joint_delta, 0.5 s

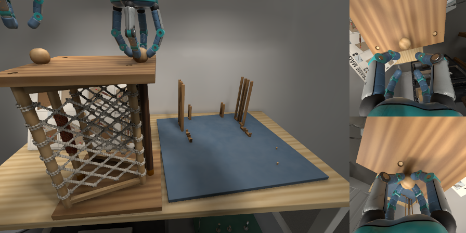R joints 96 27 -76 62 99 -92 77, 539 -67 352, -1 0 -100, 92 -38 -1, 24, tips 0 -17 122, 18 0 122, 0 20 123, -19 0 123. L joints 99 32 -77 50 -79 98 -122, 585 152 404, 0 1 -100, -94 -33 0, 45, tips 0 29 123, 30 0 123, 0 -29 123, -29 0 123. Torso joints 567. Base. Head -17 27. Camera 163 -26 391, 85 -26 -45, -29 -96 0

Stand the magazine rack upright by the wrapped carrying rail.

R503502491499505504839484t500518489i472502482m501470481r528502482 L501498500497500501499501t500501500i500500500m500499501r500500500 B500500500
